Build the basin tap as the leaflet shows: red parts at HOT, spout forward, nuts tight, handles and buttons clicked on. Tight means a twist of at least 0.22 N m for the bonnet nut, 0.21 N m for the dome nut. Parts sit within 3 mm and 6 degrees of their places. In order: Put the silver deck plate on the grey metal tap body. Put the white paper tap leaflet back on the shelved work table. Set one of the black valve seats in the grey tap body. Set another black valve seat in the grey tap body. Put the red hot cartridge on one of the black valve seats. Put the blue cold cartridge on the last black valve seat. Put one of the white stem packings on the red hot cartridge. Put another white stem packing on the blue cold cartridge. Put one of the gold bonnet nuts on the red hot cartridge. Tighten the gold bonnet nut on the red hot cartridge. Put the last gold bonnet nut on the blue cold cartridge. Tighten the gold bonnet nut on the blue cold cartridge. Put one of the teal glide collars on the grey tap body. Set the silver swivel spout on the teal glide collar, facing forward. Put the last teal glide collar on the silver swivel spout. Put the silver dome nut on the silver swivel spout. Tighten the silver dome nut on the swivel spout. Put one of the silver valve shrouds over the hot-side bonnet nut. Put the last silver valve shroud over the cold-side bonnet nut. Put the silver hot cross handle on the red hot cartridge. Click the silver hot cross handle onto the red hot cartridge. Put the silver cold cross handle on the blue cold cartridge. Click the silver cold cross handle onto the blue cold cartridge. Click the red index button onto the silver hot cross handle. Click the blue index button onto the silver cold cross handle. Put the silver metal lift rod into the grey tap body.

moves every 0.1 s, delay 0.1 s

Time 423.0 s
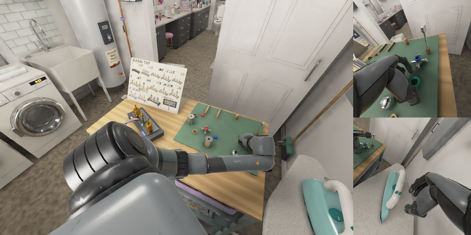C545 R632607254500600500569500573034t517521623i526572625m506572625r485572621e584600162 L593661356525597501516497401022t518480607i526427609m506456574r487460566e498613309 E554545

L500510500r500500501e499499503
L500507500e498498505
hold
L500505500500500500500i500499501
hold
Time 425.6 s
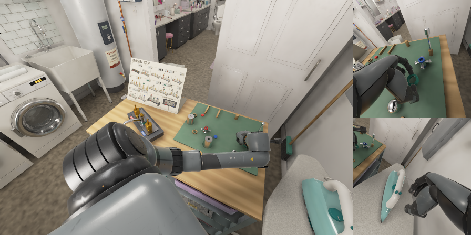C545 R631607254500600500569500573034t517521623i526572625m506572625r485572621e584600162 L588657358525597499509496400016t518477608i526433609m506456569r487459561e493613312 E554545

L461492518500515500500e453500516
L453490521500518501500e444497516
L448489523499519501500e441492515
L447489523499520501500e440486514
L446488523499520500500t500498499m500500499e441479513
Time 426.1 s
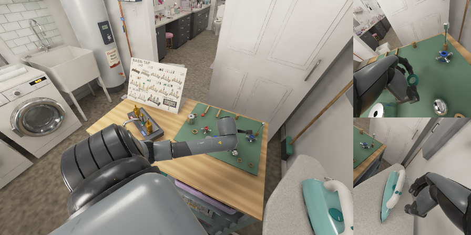C545 R632607254500600500569500573034t517521623i526572625m506572625r485572621e584600162 L565651368522597491479496402016t518477608i526433609m506456569r487459561e467612319 E554545

L446488523499520500500r500500499
L446488522499520500500t500497499i500504499m500500498
L446488522500520501500m500500498r500499498
L446487521500519501500m500499498
L445488519499517500500m500499498r500499498
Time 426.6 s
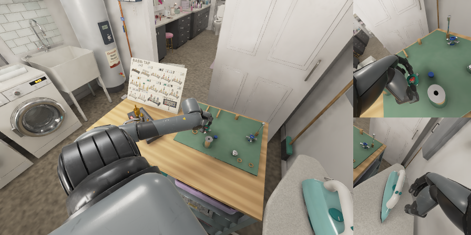C545 R632607254500600500569500573034t517521623i526572625m506572625r485572621e584600162 L536645379516597484444495417015t517476608i526433609m506456567r487458560e437598324 E554545

L445488518499516500500
L445488517499515500500
L445487516499515501500
L445488514499516501500
L445489512498516500500
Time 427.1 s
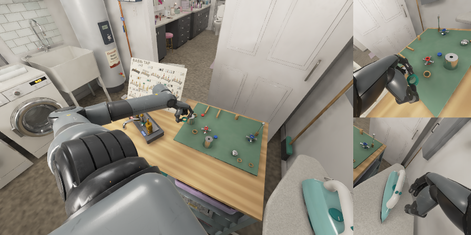C545 R632607254500600500569500573034t517521623i526572625m506572625r485572621e584600162 L506638387509597480422494438016t517476608i526433609m506455566r487458558e419577324 E554545

L443489511498516500500
L443489509499515501500
L443490508499515501500
L443490507498516501500
L444491507498516501500
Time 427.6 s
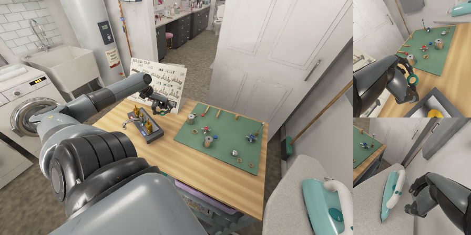C545 R632607254500600500569500573034t517521623i526572625m506572625r485572621e584600162 L476632393502597477407493463016t517476608i526433609m506455566r487458558e413572319 E554545

L445491507498515501500
L450493506498513501500
L461502504499510501500
L474512502499506501500
L487517500
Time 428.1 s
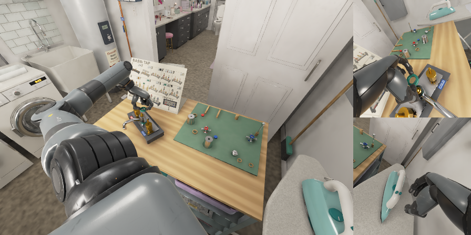C545 R632607254500600500569500573034t517521623i526572625m506572625r485572621e584600162 L451629396496597477401492485016t517476608i526433609m506455566r487458558e415571321 E554545

L496514500t501499499i500503500m500501501r500501501
L499509500m500501502r500501502e502500502
hold
Lm500500502r500500502
hold
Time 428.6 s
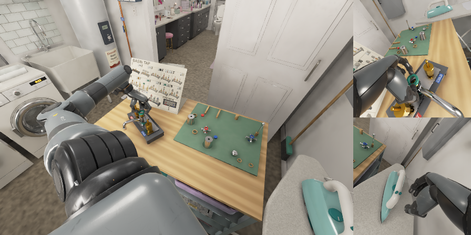C545 R632607254500600500569500573034t517521623i526572625m506572625r485572621e584600162 L448634397495597476401491486015t517476607i526432610m506456567r487459560e416572323 E554545

L500501500
L500505500500500498500
L499508501501500497500
L498510501501500497500
L499510501500500497500
L500508500
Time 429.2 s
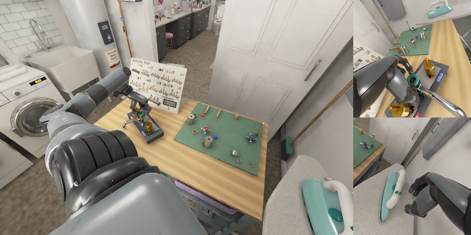C545 R632607254500600500569500573034t517521623i526572625m506572625r485572621e584600162 L448637397498597476401495486015t517476607i526432610m506456568r487458561e417574323 E554545

L500506500
hold
hold
hold
Li500502499
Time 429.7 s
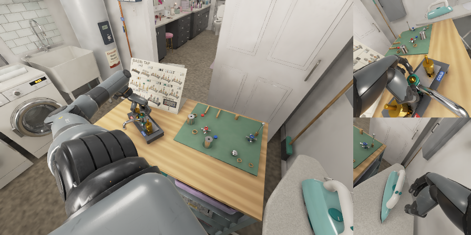C545 R632607254500600500569500573034t517521623i526572625m506572625r485572621e584600162 L448640397500597476401496486015t517476607i526432610m506456568r487458561e418576323 E554545

Lt500501500i500501500
Li500499500
Lt500502500i500498500
Lt500502500i500497500
Lt500503500i500497500
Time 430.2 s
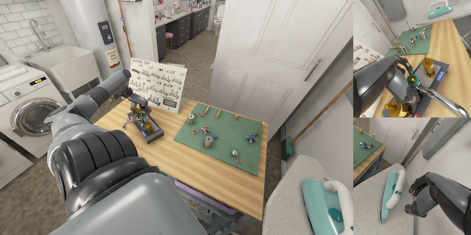C545 R632607254500600500569500573034t517521623i526572625m506572625r485572621e584600162 L448640397499597476401496486017t517477608i526431610m506456568r487458561e418576323 E554545

Lt500506500i501493499m500500503r500501502
Lm500500504r500501504
Li500496499m500500505r500501504
Lm500500504r500500504
Lr500500502
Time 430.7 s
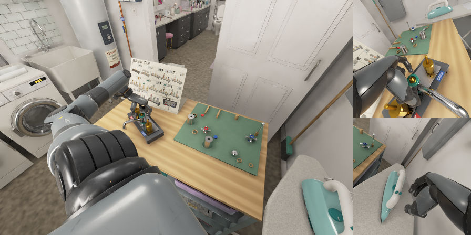C545 R632607254500600500569500573034t517521623i526572625m506572625r485572621e584600162 L448640397499597476401496486027t517484607i527423609m506456572r487459564e418576323 E554545

hold
L500498500r500500501
L500496500
L500489500
L500481499
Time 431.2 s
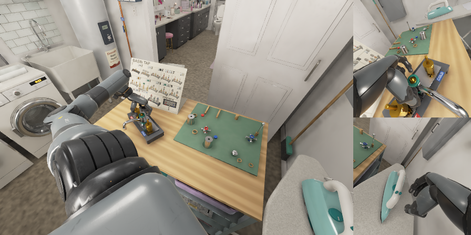C545 R632607254500600500569500573034t517521623i526572625m506572625r485572621e584600162 L448639397499597476401496486027t517484607i527423609m506456574r487459567e418576323 E554545

L499478499
L499482499
L500489500
hold
L500499500
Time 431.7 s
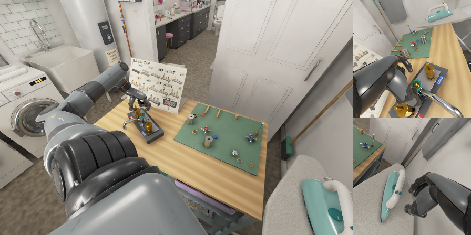C545 R632607254500600500569500573034t517521623i526572625m506572625r485572621e584600162 L448630397499597476401496486027t517484607i527423609m506456574r487459567e416572322 E554545

L500500500
hold
Lt500500501i500499502m500500501
Lt500504508i500493510m500499512
Lt500514514i501482515m500486534
Lt500524513i502477512m500456546
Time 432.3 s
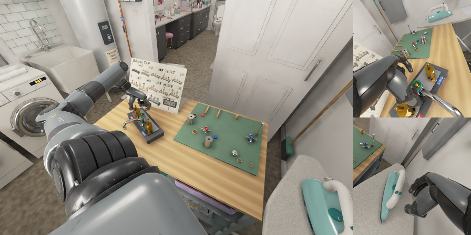C545 R632607254500600500569500573034t517521623i526572625m506572625r485572621e584600162 L448630397499597476401496486029t517485609i527421612m506456577r487459567e416572322 E554545

Lt500524507i502482505m500442537
Lt500516501m500450517
Li500496499m500475502
Li500496499m500490499
Lt500501500
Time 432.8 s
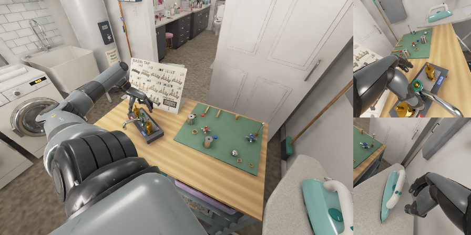C545 R632607254500600500569500573034t517521623i526572625m506572625r485572621e584600162 L448630397499597476401496486096t517512622i529397624m506397625r487459567e416572322 E554545

hold
Le503512498
Le509526497
L501501499e514532497
Le518531499
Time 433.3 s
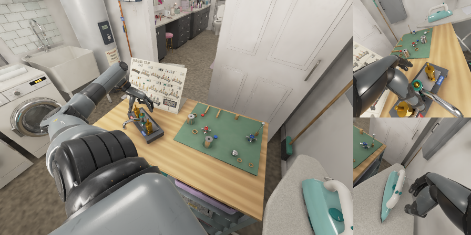C545 R632607254500600500569500573034t517521623i526572625m506572625r485572621e584600162 L448630397499597476401496486096t517513622i529393623m506393624r487459567e417577322 E554545

L502501499e521530501
L502501499500501500500e522526502
Le515515502
L500500500499500500500
hold
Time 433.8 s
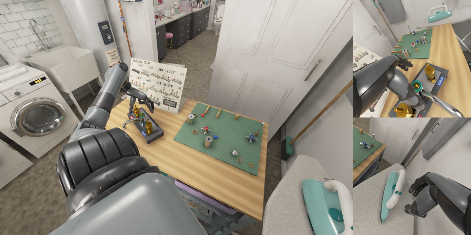C545 R632607254500600500569500573034t517521623i526572625m506572625r485572621e584600162 L448630397500597477401496486096t517513622i529393623m506393624r487459567e427591321 E554545

hold
hold
L502494500t500496501i499509501m500505500e494495499
L506489499t500491501i499515501m500511500e490491498
L520492498501497501500t500490501i499515501m500513500e494499494
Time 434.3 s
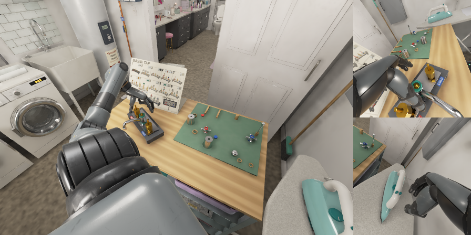C545 R632607254500600500569500573034t517521623i526572625m506572625r485572621e584600162 L448629397500597476401496486096t517512622i529395624m506394624r487459567e426590322 E554545

L537498497502494501500t500488500i499513500m500513500
L550504496503493501500t500487500i499513500m500512500
L557505495503492501500t500486500i499513500m500512500
L560506493503491501500t500486500i499506500m500512500
L559506492503491501500t500494500i500505500m500506500
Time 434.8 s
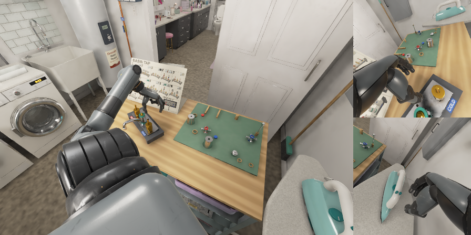C545 R632607254500600500569500573034t517521623i526572625m506572625r485572621e584600162 L469629396500598480403495476060t517493623i527419624m506414624r487459567e427595318 E554545

L559506490503491501500t500496500m500505500
L559507489504491501500t500497500m500503500
L559507487504491501500t500500501i500501500m500501500
L559507486504491501500t500496500i500503500m500502500r500500498
L558507483503492501500t500499500i500501500r500501500
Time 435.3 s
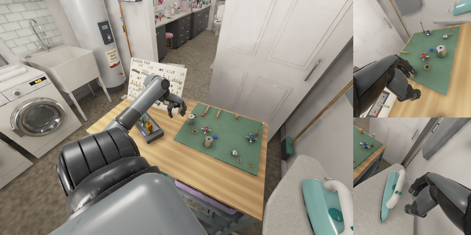C545 R632607254500600500569500573034t517521623i526572625m506572625r485572621e584600162 L501632391501599486409495459045t517485623i526423625m506422624r487459567e434603316 E554545

L556507480503493501500t500497500i500501500
L555507478504493500500t500499500i500499500r500500501
L555507475504493500500i500499500e527516495
L552507470504493501500e528516493
L550507466503493501500e527515491
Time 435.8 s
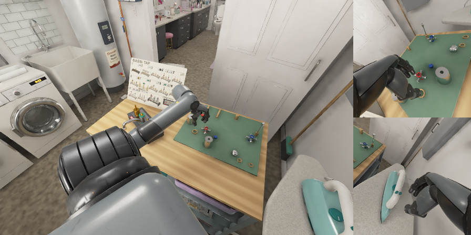C545 R632607254500600500569500573034t517521623i526572625m506572625r485572621e584600162 L529636381502600491415497448042t517483624i526425624m506424624r487460567e447610315 E554545

L548507463503493500500e527514489
L547506461504493500500e528513487
L545506460504493500500e530512486
L544507461504494500500
L541507464503494501500
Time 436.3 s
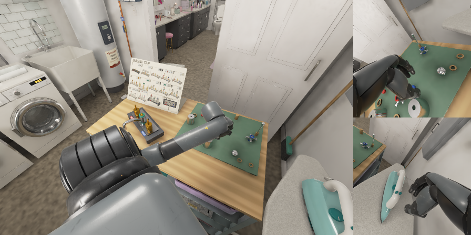C545 R632607254500600500569500573034t517521623i526572625m506572625r485572621e584600162 L558640360502600498424500435042t517482624i526424625m506424624r487460567e462617309 E554545

L535508469503495501500
L521510481502497500500
L508512493
L501508499
L499503500
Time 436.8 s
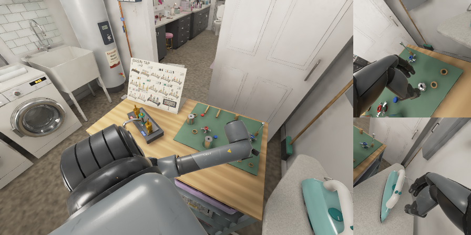C545 R631607254500600500569500573034t517521623i526572625m506572625r485572621e584600162 L573645348501600502429502430042t517482624i526424625m506424624r487460567e473620305 E554545

hold
hold
L500504500t500498500i500502500m500502500
L499510500t500496500r500500499
L499516500t500498500r500501500
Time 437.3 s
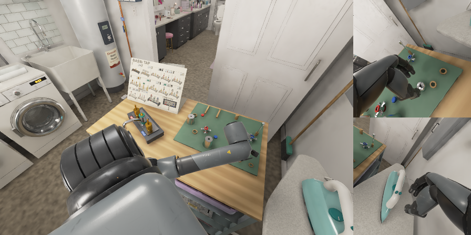C545 R632607254500600500569500573034t517521623i526572625m506572625r485572621e584600162 L573646348502600502428503430042t517482624i526424625m506424624r487460567e473620304 E554545

L500520500t500497500i500501500m500501500r500500499
L500521500t500501500r500500501
L500519499
L500514499
L499509500
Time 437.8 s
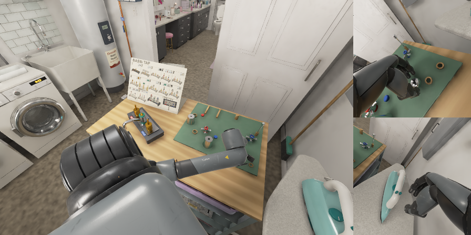C545 R632607254500600500569500573034t517521623i526572625m506572625r485572621e584600162 L573656347501600502428502430037t517480624i526426624m506426624r487460567e472620302 E554545

L499504500
hold
L500501500499501500500
hold
L500500500500500500500
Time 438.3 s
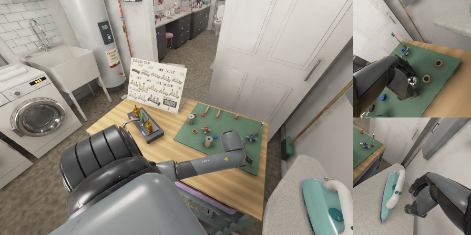C545 R632607254500600500569500573034t517521623i526572625m506572625r485572621e584600162 L573658347502600501428502431038t517480624i526426624m506426624r487460567e471621302 E554545

hold
Lt500497500i500502500m500502500
Lt500495500i500504500m500504500
Li500504500m500504500
Lt500495500i500504500m500504500
Lt500496500i500504500m500504500
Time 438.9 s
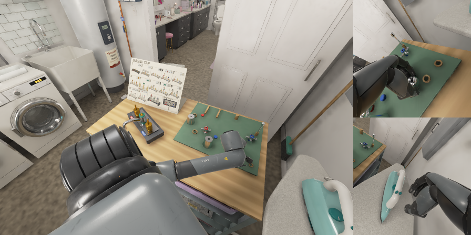C545 R632607254500600500569500573034t517521623i526572625m506572625r485572621e584600162 L573658347502600501428502431031t517477624i526429624m506429624r487460567e471621302 E554545

Lt500496500i500504500m500504500
Lt500496500i500504500m500502500
Lt500501500i500505500m500499500
Lt500496499i500501500m500501500r500500499
Lt500492498i500502499m500504499r500500497
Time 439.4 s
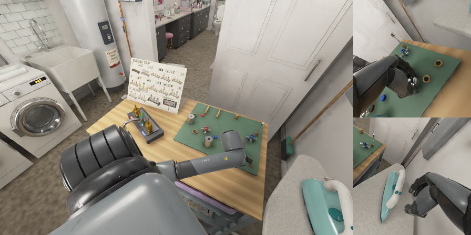C545 R632607254500600500569500573034t517521623i526572625m506572625r485572621e584600162 L573658347502600501428502431026t517475624i525434625m506432625r487460567e471621302 E554545

Li500501499m500504499
L500498500t501494499m500502499r500500497
L500495500t501494499m500503499r500500497
L500489500r500500497
L500486500r500500497
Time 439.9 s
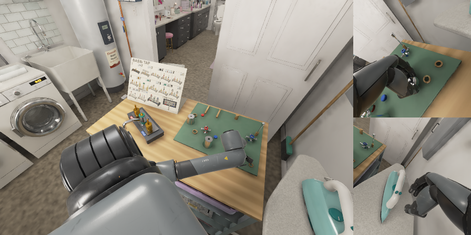C545 R632607254500600500569500573034t517521623i526572625m506572625r485572621e584600162 L573657347501600501428502431024t517473624i525433624m506432625r487460563e471620302 E554545

L500487500r500500497
L500492500i500503500
L500496500t501493498i500503499r500499498
Lt501492498i500504499m500505498r500499498
hold
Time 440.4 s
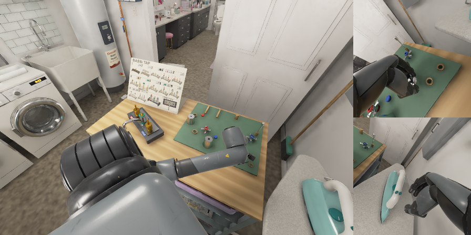C545 R632607254500600500569500573034t517521623i526572625m506572625r485572621e584600162 L573652347502600501428502431024t517473623i525434624m506432625r487459559e472620303 E554545

Lt500491498i500505499r500499498
L500498500
L499494501
L497489504500499500500
L489487514500494500500
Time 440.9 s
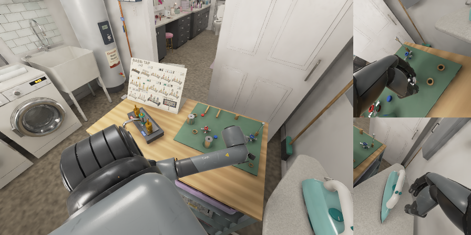C545 R632607254500600500569500573034t517521623i526572625m506572625r485572621e584600162 L573651347502600501428502431023t516473623i525434624m506433624r487458557e472620303 E554545

L480488525500489500500
L470490535500485500500
L465491541500482500500
L462490543501481500500
L460490543501480501500e492497507
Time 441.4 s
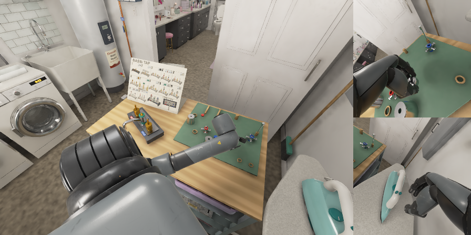C545 R632607254500600500569500573034t517521623i526572625m506572625r485572621e584600162 L561645362502600502445502417023t516473623i525434624m506433624r487458557e469620304 E554545

L459490541500480501500e492497508
L457490540500480501500e493497506
L455490538501480501500e494497505
L454490535501480501500e493497505
L452490532501481500500t502491498m500505499r500499500
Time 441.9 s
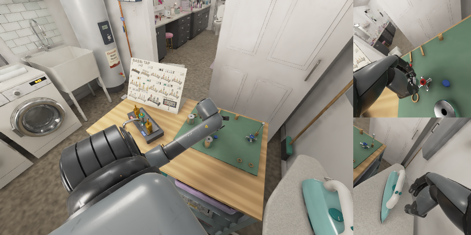C545 R632607254500600500569500573034t517521623i526572625m506572625r485572621e584600162 L535640386500600503483503402023t516473623i525434624m506433624r487458557e465618307 E554545

L450489529501482500500
L448489525500483501500
L446490521500483501500
L444490516501483500500
L443490510501484500500
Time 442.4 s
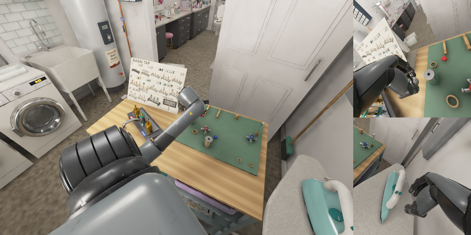C545 R632607254500600500569500573034t517521623i526572625m506572625r485572621e584600162 L510634399499600503513503401023t517473623i525434624m506433625r486457557e459617308 E554545

L442490503501484501500e480499493
L442491498500484501500e480499490
L442491495500484500500e482499488
L443492494500484500500
L442492493500484501500
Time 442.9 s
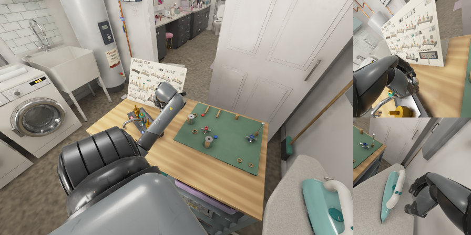C545 R632607254500600500569500573034t517521623i526572625m506572625r485572621e584600162 L475628400498600504545505411023t517473623i525434624m506433625r486457557e450617303 E554545

L444492493501484501500
L449494494500486500500
L459497495500489500500
L475503497500493501500
L491508499
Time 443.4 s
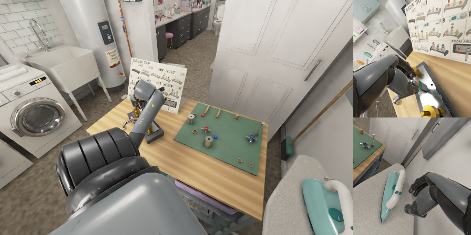C545 R632607254500600500569500573034t517521623i526572625m506572625r485572621e584600162 L449625397497600505565505425023t517473623i525434624m506433625r486457557e444616298 E554545

L499507500
hold
hold
hold
L500502500
L501505501
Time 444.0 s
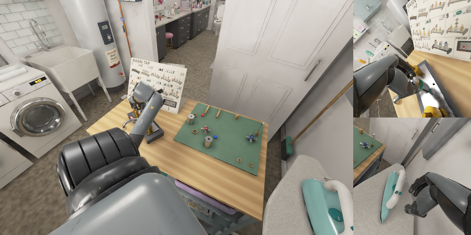C545 R632607254500600500569500573034t517521623i526572625m506572625r485572621e584600162 L448628396496600504566506425023t517473623i525434624m506433625r486457557e443617296 E554545

L501506501
L501504500t500492498i500504499m500505498e497499499
L500503500
L499503500
hold
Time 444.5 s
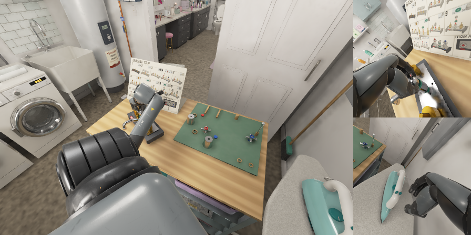C545 R632607254500600500569500573034t517521623i526572625m506572625r485572621e584600162 L448630397496600504566506425023t517473623i525434624m506433624r486457557e443617296 E554545

hold
L500500499500513500500t501489498i500505499m500506498
L500500499500528500500t501485496i500507498m500508497
L500500498500542500500
L500500497500552500500e457479479
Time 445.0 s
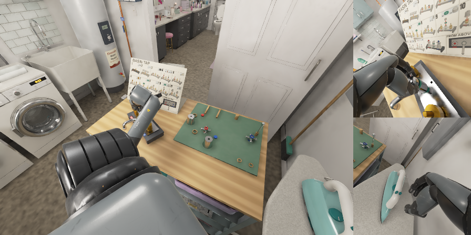C545 R632607254500600500569500573034t517521623i526572625m506572625r485572621e584600162 L448631397497600504550506413022t517473623i525434624m506433624r486457557e438615292 E554545

L499500497500556499500
L499500497500558499500
L499500498500557499500
L499500498500557499500
L498500498500558499500e486472533
